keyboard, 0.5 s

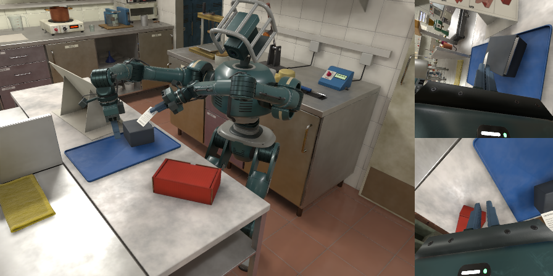R -307 569 1003, 13 99 -5, -32 9 94, 14. L -217 595 1262, -87 48 -8, 44 84 31, 0. Base. Camera 751, 2 50 87, 100 -3 0

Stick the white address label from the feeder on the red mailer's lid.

R> d79 f24 s25 i2 e2 l3 L> d61 f4 s100 k5 q23 j4 x1
